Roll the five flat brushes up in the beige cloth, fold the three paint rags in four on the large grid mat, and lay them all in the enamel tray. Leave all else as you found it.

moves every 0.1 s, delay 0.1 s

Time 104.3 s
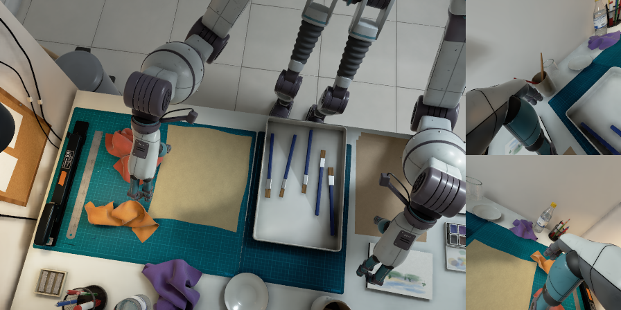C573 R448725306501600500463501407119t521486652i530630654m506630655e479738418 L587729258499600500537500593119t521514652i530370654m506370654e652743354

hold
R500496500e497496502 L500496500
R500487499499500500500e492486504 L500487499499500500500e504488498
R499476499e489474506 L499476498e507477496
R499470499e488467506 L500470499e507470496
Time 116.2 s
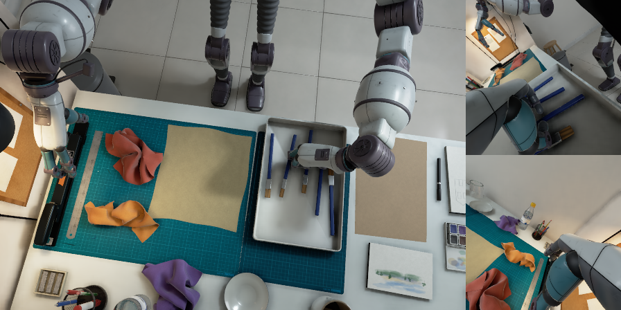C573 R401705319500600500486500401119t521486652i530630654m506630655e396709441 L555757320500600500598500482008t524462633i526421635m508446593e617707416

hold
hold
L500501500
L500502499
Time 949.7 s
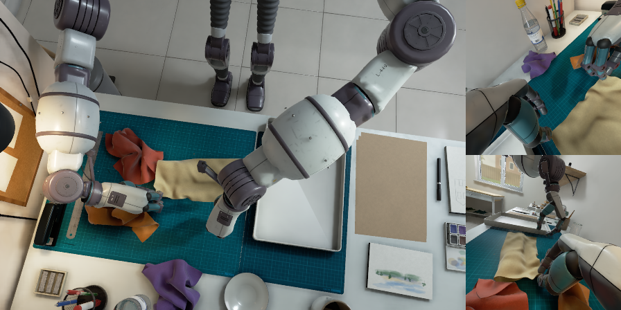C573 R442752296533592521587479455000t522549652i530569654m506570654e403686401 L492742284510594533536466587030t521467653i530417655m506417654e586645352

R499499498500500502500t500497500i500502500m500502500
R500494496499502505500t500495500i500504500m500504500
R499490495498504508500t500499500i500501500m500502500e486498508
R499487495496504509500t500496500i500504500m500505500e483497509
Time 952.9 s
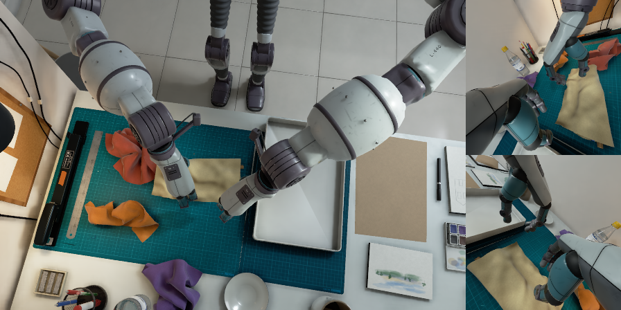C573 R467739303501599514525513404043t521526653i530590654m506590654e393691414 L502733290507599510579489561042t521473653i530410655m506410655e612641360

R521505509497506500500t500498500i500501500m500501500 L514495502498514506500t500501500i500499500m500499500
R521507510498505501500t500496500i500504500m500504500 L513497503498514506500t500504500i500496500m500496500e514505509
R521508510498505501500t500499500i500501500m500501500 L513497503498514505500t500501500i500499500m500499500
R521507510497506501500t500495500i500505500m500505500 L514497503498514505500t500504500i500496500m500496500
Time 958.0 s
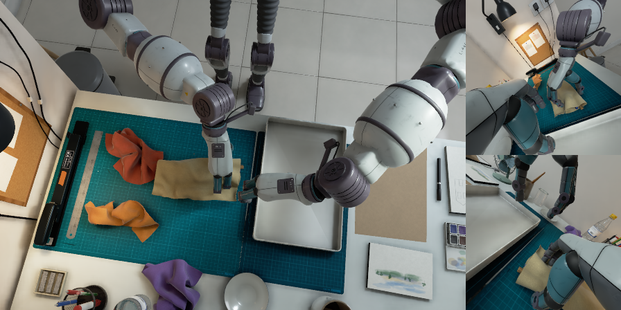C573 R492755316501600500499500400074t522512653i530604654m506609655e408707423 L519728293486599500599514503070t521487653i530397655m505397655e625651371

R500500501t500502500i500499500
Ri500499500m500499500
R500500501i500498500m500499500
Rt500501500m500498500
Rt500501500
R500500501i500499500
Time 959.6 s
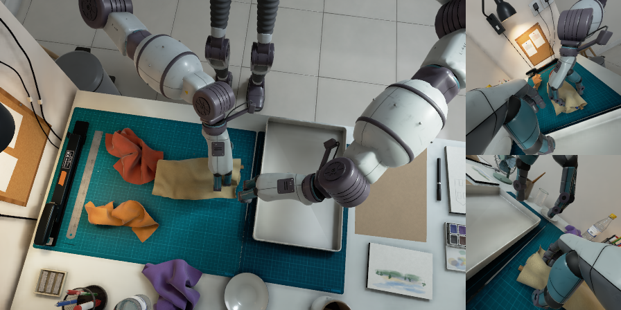C573 R492755317501600500499500400064t522517653i530600654m506604655e408708424 L519728293486599500599514503070t521487653i530397655m505397655e625651371

Rt500501500m500499500
hold
hold
Rt500501500i500499500m500499500
hold
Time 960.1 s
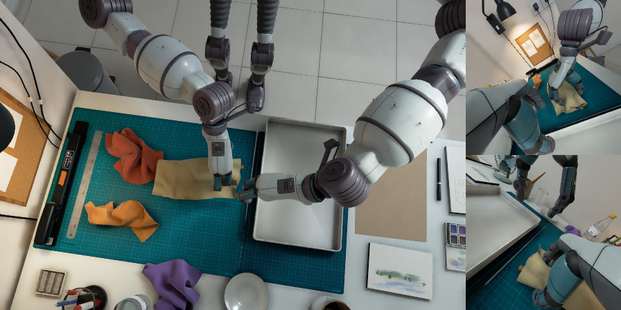C573 R492755317501600500499500400063t522518653i530599654m506603654e408708424 L519728293486599500599514503070t521487653i530397655m505397655e625651371

hold
R500500501500499500500i500499500m500499500 L501500501
R499500502500498500500t500501500 L501500502500501500500
R499500503500497500500 L501500503
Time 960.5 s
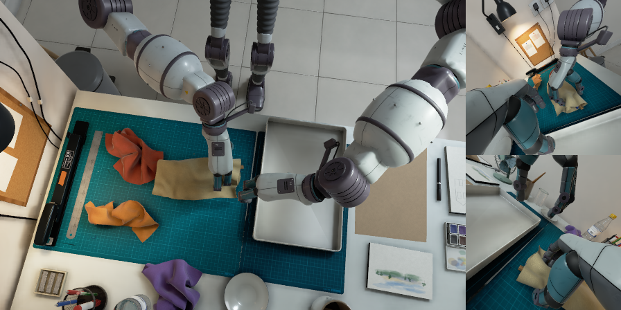C573 R492755317501600500499500400062t522518653i530599654m506603654e408708424 L519728293486599500599514503070t521487653i530397655m505397655e625651371

R500500504500497500500i500499500 L500500503500501500500
R500500505500496500500m500499500 L500500503500501500500
R499501506500495500500 L500500503
R498500507500494500500i500499500 L501500503500501500500
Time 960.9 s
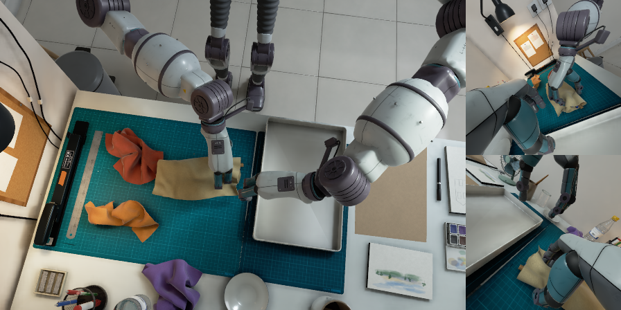C573 R492755319500600499504499400061t522519653i530598654m506602654e406707425 L519728294486599500599514501070t521487653i530397655m505397655e626652372

R498500508500493500500t500501500 L501500504500502500500
R499500509500492500500 L500500504
R498500509500492500500i500499500 L500500504500502500500
R498500510500492500500 L501500503
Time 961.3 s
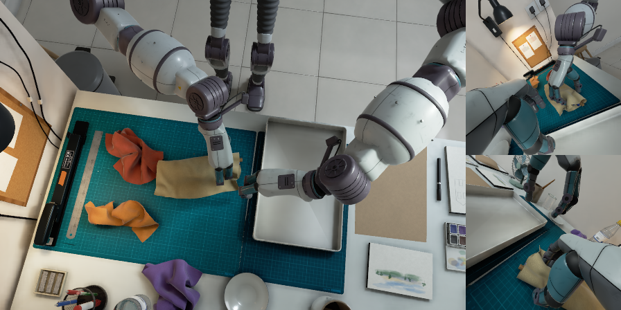C573 R492755322500600499514499401060t522519653i530598655m506601654e402706426 L519728295486599500599514499070t521487653i530397655m505397655e626652372

R498500510500492500500i500498500 L501500503500502500500
R498501511501491499500m500499500 L500501504e500496499
R497500511501490499500 L500501504e500496499
R498500511500490500500t500501500 L500499503500501500500e501498500
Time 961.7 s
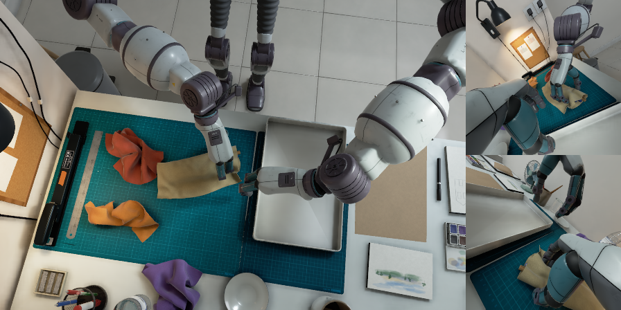C573 R491755326500600499526499403059t522520653i530597655m506601654e397704428 L520728297486599500599514497070t521487653i530397655m505397655e627651372

R498501512500490500500 L500500504500502500500
R499501512501491499500m500499500 L500500504500502500500
R497500511501491499500i500499500 L501499503
R498500512500491500500 L501500503501501500500
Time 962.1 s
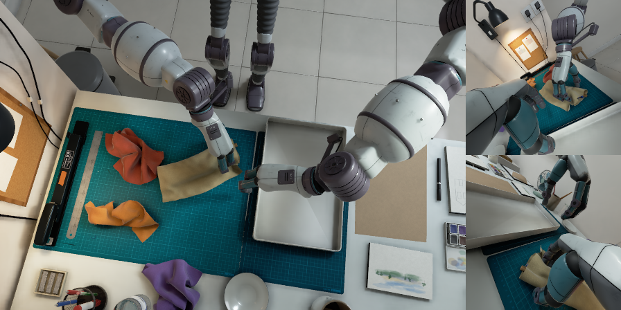C573 R490755331500600499539499408057t522521653i530597655m506601654e391700430 L520728299486599500599514495070t521487653i530397655m505397655e627651373

R497500512500490500500 L501500503501502500500
R498500511501491500500t500501500i500499500m500499500e486489500 L500500503500502500500
R498500510501491500500 L500500503
R498500511501491500500 L501501504500501500500
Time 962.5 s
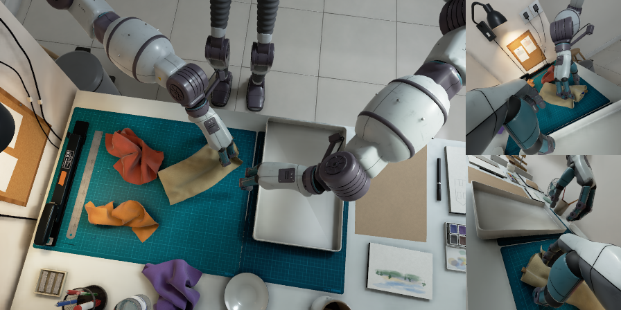C573 R489755335500600499551499414057t522521653i530596655m506600654e386697431 L520728300486599501599514493070t521487653i530397655m505397655e628651373

R498500512501491499500i500499500 L501500504500502500500
R498500511500492499500m500499500 L501499504
R498500510500492500500 L500499503500501500500
R498500510501492500500 L500500504500501500500
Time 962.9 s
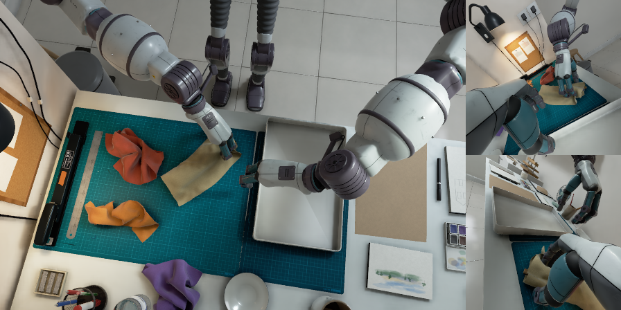C573 R488755340501600499561499421056t522521653i530596655m506600654e381693431 L520728301486599501599514491070t521487653i530397655m505397655e628651373

R498500508501494500500i500499500m500499500 L500501503500502500500
R499501505500496499500 L501501502
hold
R500500501501500500500t500501500
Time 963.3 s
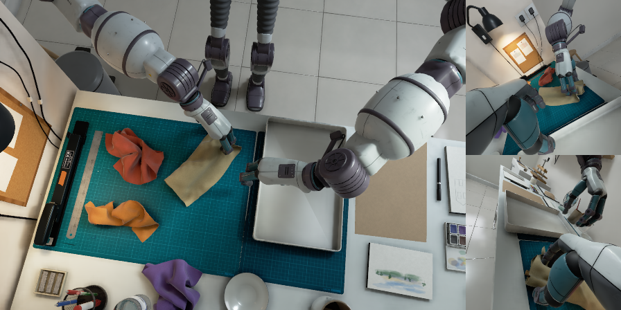C573 R488755343501600499568499427055t522521653i530595655m506599654e378691432 L520728303486599501598514489070t521487653i530397655m505397655e629651374

hold
Rm500499500
Ri500499500
hold
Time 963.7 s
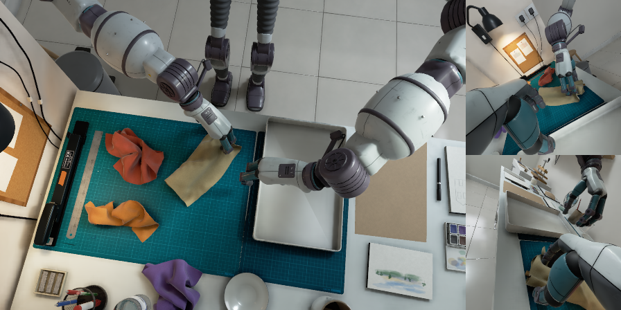C573 R488755343501600500568499427054t522522653i530595655m506599655e378691432 L520728303486599501598514489070t521487653i530397655m505397655e629651374

hold
R498501501500498500500m500499500 L496500501t500501500i500499500m500499500
R496501501500496500500 L492501502500500499500
R495501501500496500500 L489502503
R495501501500495500500 L489503503t500501500i500499500m500499500
R493500503500493500500 L486503504500500499500t500502500
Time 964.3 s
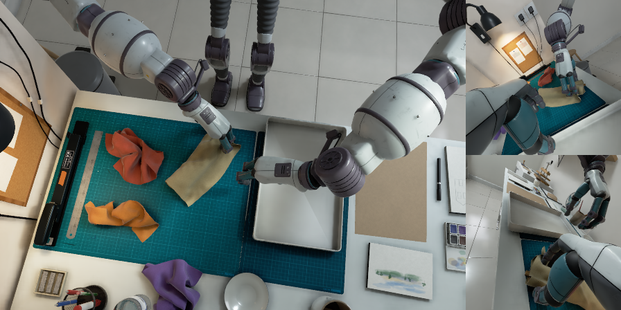C573 R487755344501600499571499430054t522522653i530594655m506599655e377689431 L518728303487599501598513489071t521488653i530396655m505396655e627652373

R492500504500491500500 L482504505i500499500m500499500e490499492
R491500505500490500500 L479504505500501499500t500502500i500498500m500498500
R491501506501490500500t500501500m500499500 L479504505500501498500t500501500
R490500505501490500500 L477504505499501498500t500502500i500497500m500497500
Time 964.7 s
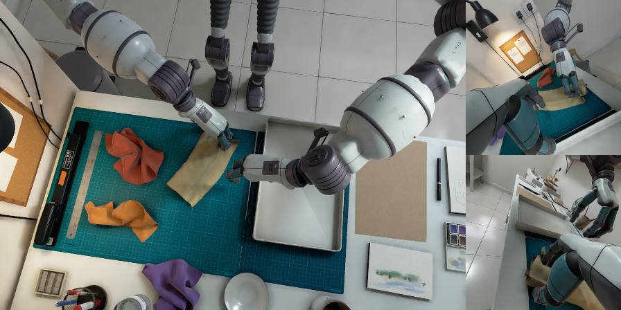C573 R485755345501600499578499437054t522522653i530594655m506599655e374685431 L512730305488599502599512489073t521489653i530395655m505395655e624652370

R490500505501489500500 L476504506t500501500i500499500m500499500
R489500505500488500500i500499500 L475506508500501498500t500503500i500498500m500498500
R489500504500488500500 L475505507t500502500e484499491
R489501504501489500500m500499500 L474505507499500498500t500503500i500497500m500497500
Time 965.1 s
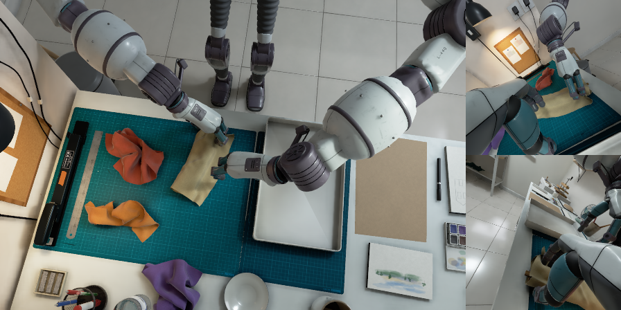C573 R480755348501600499588499452053t522523653i530594655m506599655e370680430 L502732308491600501599509487078t521491653i530393655m505393655e618653367

R490500503501490500500 L475505507499500498500t500501500i500499500m500499500
R490500503501490500500 L474505507t500503500i500497500m500497500
R490500503501490500500 L475504506500501499500t500502500i500499500m500498500
R491500502500492500500 L477504506500501498500t500503500i500497500m500497500
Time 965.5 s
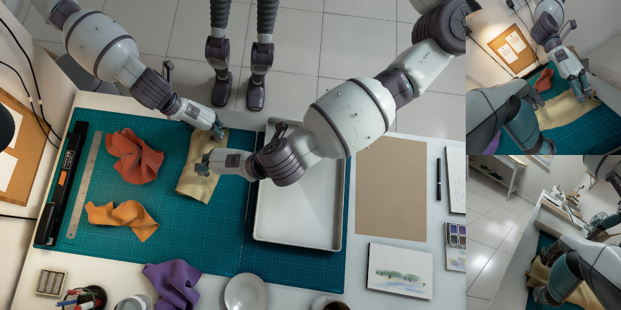C573 R476755349501600499594499467053t522523653i530594655m506598655e368676429 L491734311494600501599506487082t521493653i530391655m505391655e610653363

R494501501500494500500e498494496 L479505506t500501500i500499500e484498492
R495501501501494500500 L480504505499501499500t500502500i500497500m500498500
R495500501501494500500 L481503505499501499500
L488503504
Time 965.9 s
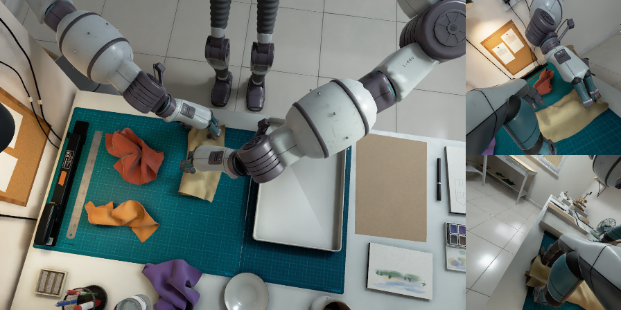C573 R473755350501600500597499477053t522523653i530594655m505598655e367674428 L482736313496600501599504485087t521496653i530388655m505388655e603653360

R498500500
L500500499
hold
L499501501
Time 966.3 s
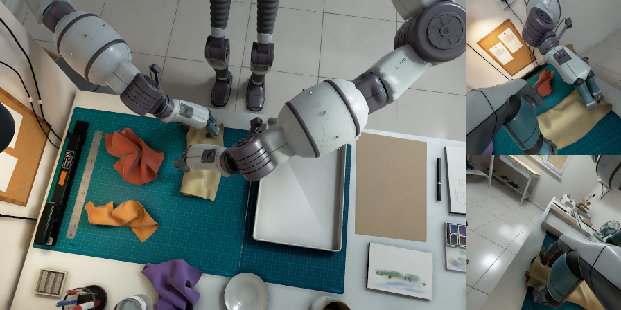C573 R472755350501600500598499480053t522523653i530594655m505598655e366674428 L479737314497600500599503485089t521497653i530387655m505387654e601654359

Rm500499500 L494506506500498499500
Ri500499500 L489511511500497499500i499501500
L486514515500497499500
L486514515500497498500
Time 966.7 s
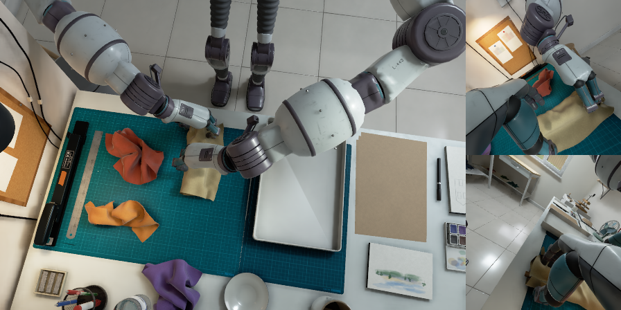C573 R472755350501600500598499480052t522523653i530594655m506598655e366674428 L477739316497600500599503487089t521497653i530387655m505387654e600654359

Rt500501500 L486514515500497498500
L487513513499497499500e491501497
L492513509
L497511503
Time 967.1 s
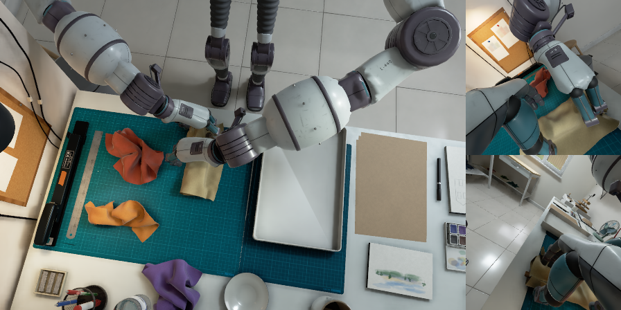C573 R472755350501600500598499480052t522523653i530593655m506598655e366674428 L472744321500600500600500491089t521497653i529387655m505387654e596656359

L500511500
L501510500t500499500m501501500
L501510500
Rm500499500 L501510500m500501500
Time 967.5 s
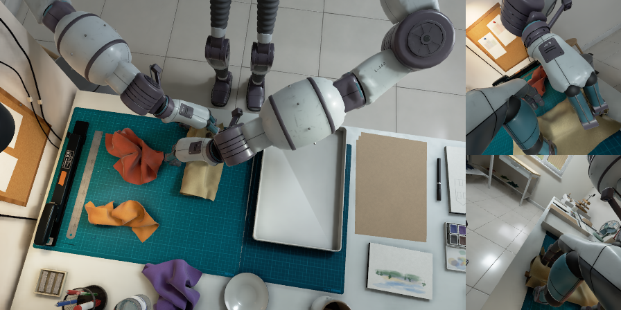C573 R472755350501600500598499480052t522523653i530593655m506598655e366674428 L471749323500600500600500492089t521497653i529387655m505387654e595658359

L500510500500500501500
L500509500
L500507500
hold
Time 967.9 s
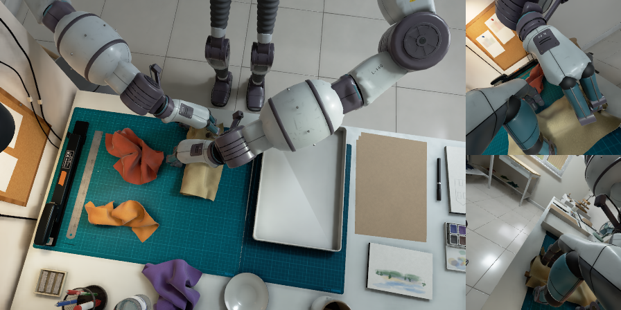C573 R472755350501600500598499480052t522523653i530593655m506598655e366674428 L471753323499600500600501492088t521496653i529387655m506388655e594661360

hold
Lt500498500m500502500
Lt500499500i500498500m501500500
Lt500496500i500501500m500501500
Lt500499500i501500500m500501500
Li500503500
Lt500498500i501500500
Lt500496500i499500500m500501500
Lt500499500i500501500m500502500
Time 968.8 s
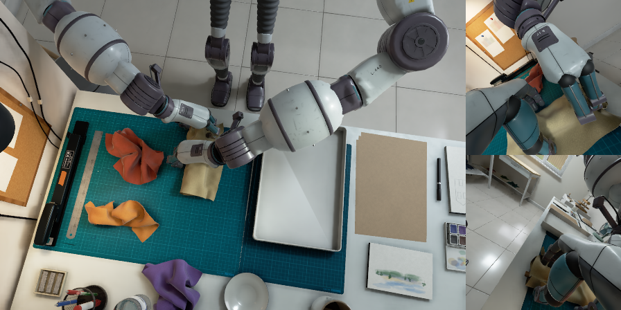C573 R472755350501600500598499480052t522523653i530593655m506598655e366674428 L471754323499600500600501492083t521493653i530388655m506390655e594661360

Li500503500
Lt500501500
Lt500498500i500499500
Lt500496500i500499500m500501500
Lt500499500i500502500m500502500
Lm500502500
Lt500499500i500503500m500503500
L499500500i500504500m500503500
Lt500499500i500499500m500501500
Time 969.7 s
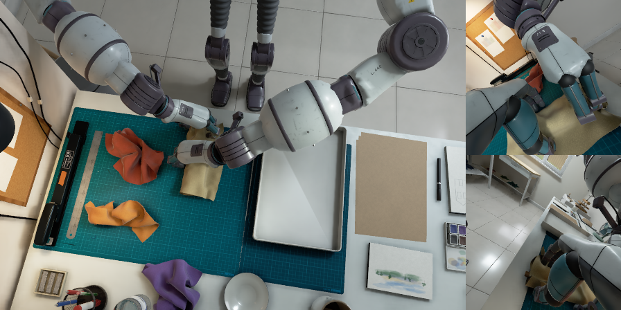C573 R472755350501600500598499480052t522523653i530593655m506598655e366674428 L471754323499600500600501492077t521490653i530392655m506393655e594661360

Lt500497500i500501500m500501500
Lt500499500m500502500
Lt500498500i500503500
Li500504500
Lt500497500i500501500
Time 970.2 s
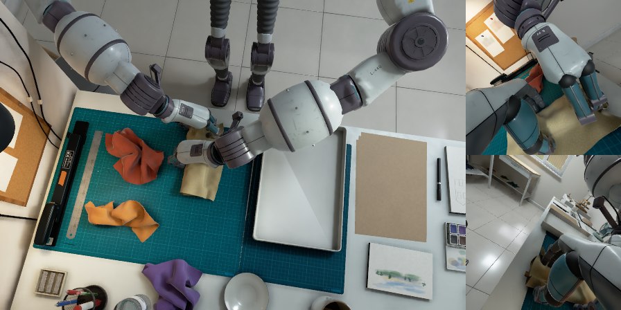C573 R472755350501600500598499480052t522523653i530593655m506598655e366674428 L470754323499600500600501492071t522488653i530395655m506397655e594661360

Lt500497500m500501500
Lt500498500i500502500m500502500
Li500501500m500501500
Lt500498500i500502500m500501500
Lm500503500
L499501500t499500500i500500499m500501500
Lt500498500i500502500m500501500
L499500500500500501500t500499500i500501500m500501500
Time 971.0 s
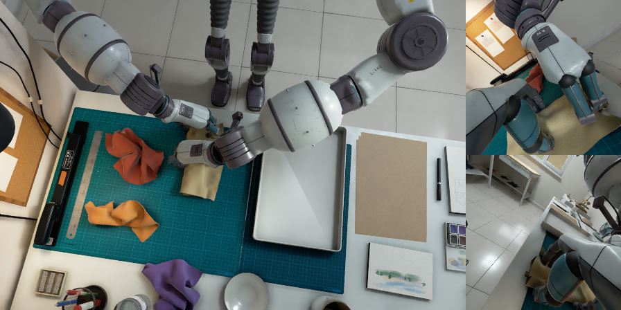C573 R472755350501600500598499480052t522523653i530593655m506598655e366674428 L470754323499600500600501492064t521484653i530398655m506400655e594661360

Lt500498500i500504500m500503500
Lt500498500i500502500m500502500
Lt500497500
Lt500499500i500502500m500501500
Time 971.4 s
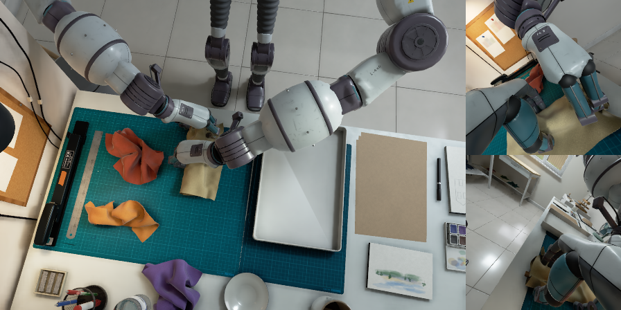C573 R472755350501600500598499480052t522523653i530593655m506598655e366674428 L470754323498600500600502492060t521482653i530401655m506402655e594662360

Lt500498500m500502500
Lt500499500i500501500
Li500501500
Lt500498500i500502500m500501500
L499500500
Lt500497500i500502500
Li500502500m500501500
Lm500502500
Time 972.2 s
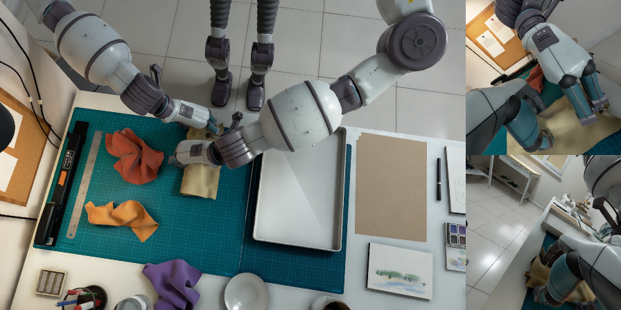C573 R472755350501600500598499480052t522523653i530593655m506598655e366674428 L470754323498600500600502492054t522479653i530404655m506404655e594662360

L499501500t500498500
Lt500498500i500501500
Lt500497500i500502500m500501500
Lm500501500
Lm500502500
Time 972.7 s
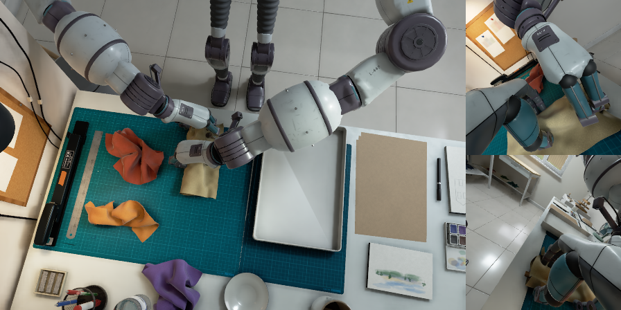C573 R472755350501600500598499480052t522523653i530593655m506598655e366674428 L470754323498600500600502492051t522477653i530406655m506406655e594662360

Lt500498500i500502500
Lt500498500
Lt500497500m500501500
Li500502500m500502500
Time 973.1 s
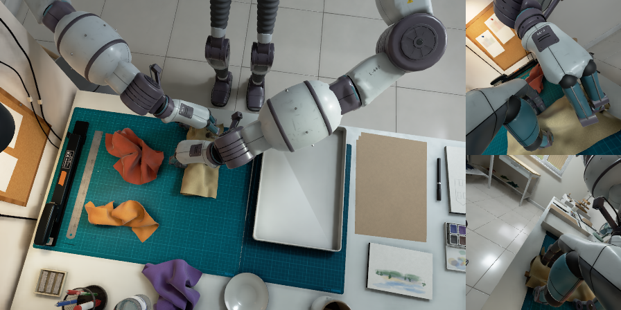C573 R472755350501600500598499480052t522523653i530593655m506598655e366674428 L470754323498600500600502492048t522476653i530407655m506408655e594662360

L500500500
Lt499497500
Li500502500m500502500
hold
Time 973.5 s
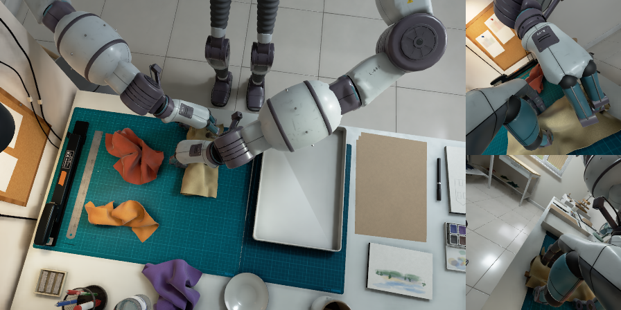C573 R472755350501600500598499480052t522523653i530593655m506598655e366674428 L470754323498600500600502492045t522475653i529408655m506409655e594662360

hold
Li500502500
hold
Rt500502500i500499500m500499500
hold
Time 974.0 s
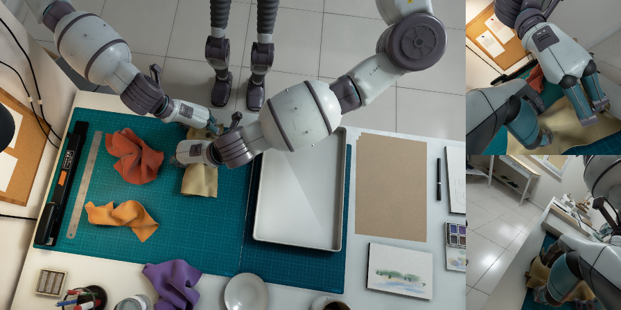C573 R472755350501600500598499480051t522524653i530593655m506598655e366674428 L470754323498600500600502492044t521474654i529409655m506410655e594662360

hold
Rm500498500 Lt500496499i500503499m500502499
Ri500499500
hold
Rt500502500i500498500
hold
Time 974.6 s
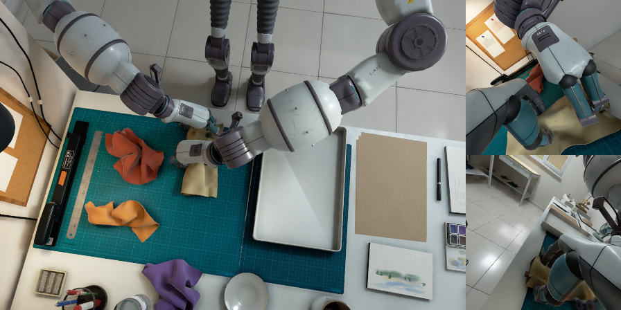C573 R472755350501600500598499480050t522524653i530593655m506597655e366674428 L470754323498600500600502492043t522474653i529410654m506411654e594662360

hold
R500501502m500498500 L500500502
R500501504 L500500504
R500501505 L500500505
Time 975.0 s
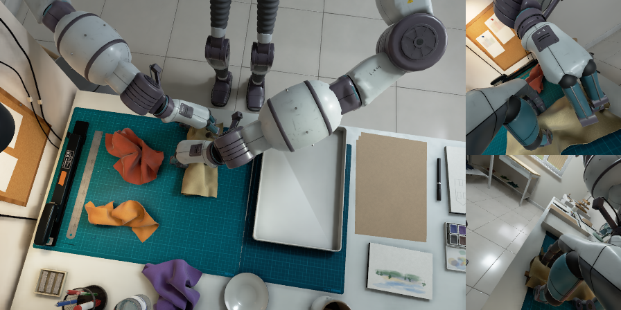C573 R472755350501600500598499480049t522525653i530592655m506597655e366674428 L470754323498600500600502492042t521473653i529410654m506411654e594662360

R500501506 L500500505
R501502507 L501500507e502497499
R501502508 L501500508e503496500
R501502509t500501500 L501500509e504498500
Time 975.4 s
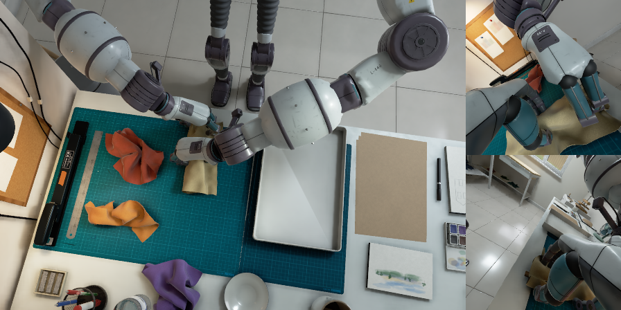C573 R472755352501600500598499479049t521525653i530592655m505597655e366674429 L470754325498600500600502492042t521473653i529410654m506411654e595661361

R500502510 L501501509e504499501
R501502510 L501501509
R501501509 L501500508
R501502509 L501501508
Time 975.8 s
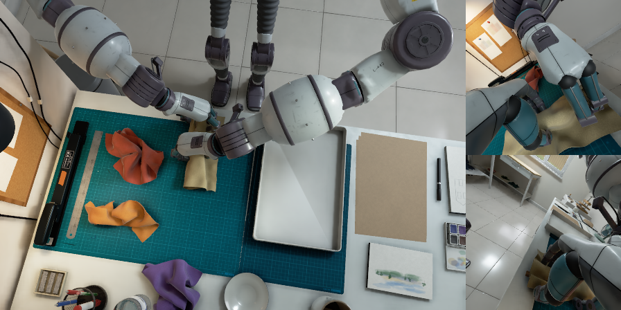C573 R472755356501600500598499479049t521525653i530592655m505597655e364673431 L470754329498600499600502492042t521473653i529410654m506411654e596660361

R500502509 L501500508
R501502510 L501500509
R501502510 L501500509
R501502509 L501500509
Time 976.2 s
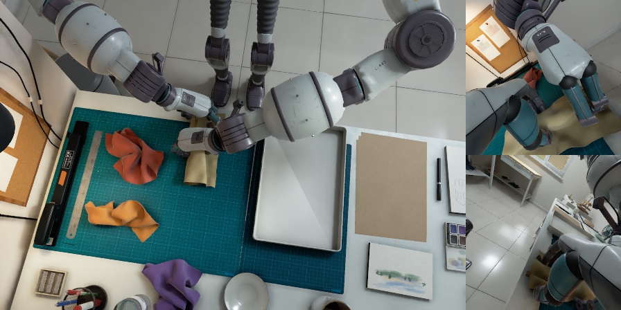C573 R473755359501600500598499480049t521525653i530591655m505596655e363673433 L471754332498600500600502492042t521473653i529410654m506411654e598660361

R500502508t501500500 L500500508
hold
hold
R500501501
